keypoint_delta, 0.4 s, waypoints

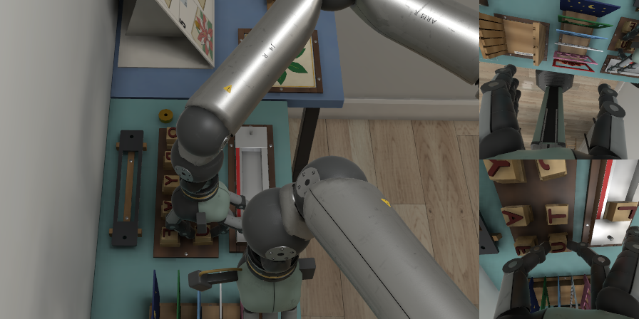R -5 1182 627, 4 100 0, 100 -4 6, 21, tips 0 -21 144, 23 100 131, 0 18 146, -23 100 131. L 77 963 397, 0 100 0, -9 0 100, 126, tips 0 76 145, 23 -74 147, 0 -74 147, -23 -74 147. Base. Camera 1214, 4 84 55, 100 -5 0

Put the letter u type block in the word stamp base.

R507469506514500501484501499t500517493i500490508m500475488r500489508 L500500500499500500499501500 B500500500
